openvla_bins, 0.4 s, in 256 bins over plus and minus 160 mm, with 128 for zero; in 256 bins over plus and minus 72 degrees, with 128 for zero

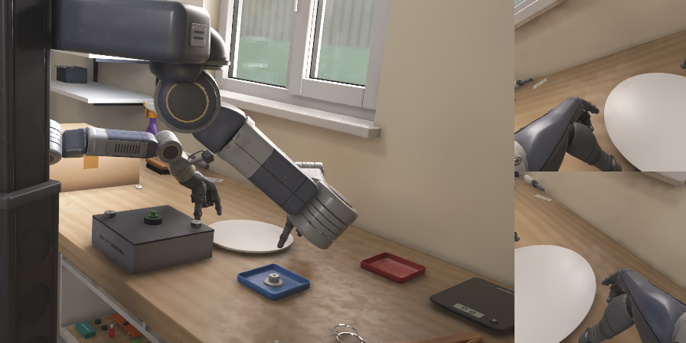R 89 170 1420, -32 88 34, 48 -16 86, 67, tips 18 -9 124, 16 102 125, 6 44 74, -10 40 66, -22 39 59. L -135 121 1534, 13 99 11, -48 16 -87, 68, tips 17 10 124, 16 -101 125, 6 -44 74, -10 -40 67, -21 -39 60. Base. Camera 523, 9 -97 -23

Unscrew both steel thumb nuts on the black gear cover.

128 128 128 128 128 128 191 127 127 128 128 128 128 128 128 128 128 128 128 128 128 128 128 127 128 128 128 128 189 128 128 128 128 127 128 128 128 128 128 128 128 128 128 128 128 128 128
